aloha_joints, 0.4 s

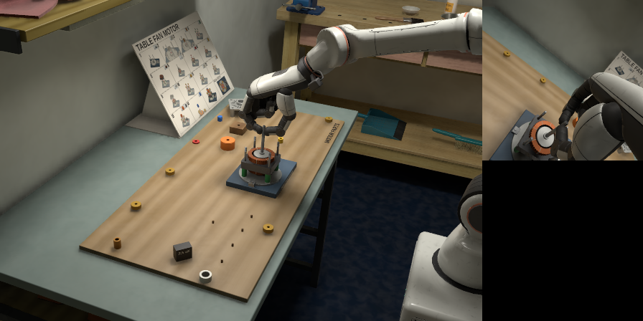R joints 10 -8 115 5 37 -31, 601 -44 143, 8 -1 -100, 100 4 8, 0, tips 26 54 154, 27 77 156, 9 64 89, -15 60 79, -31 59 73. Torso joints 335. Base. Camera 213 1103 766, 31 -81 -50, -92 -38 4
[0.176, -0.134, 2.014, 0.084, 0.650, -0.547, 0.00, 0.026, 0.054, 0.154, 0.027, 0.077, 0.156, 0.009, 0.064, 0.089, -0.015, 0.060, 0.079, -0.031, 0.059, 0.073, 0.335, 0.000, 0.000, 0.000]

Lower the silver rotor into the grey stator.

[0.175, -0.127, 2.029, 0.099, 0.626, -0.549, 0.00, 0.026, 0.060, 0.152, 0.028, 0.072, 0.154, 0.009, 0.064, 0.089, -0.015, 0.061, 0.079, -0.030, 0.059, 0.073, 0.335, 0.000, 0.000, 0.000]
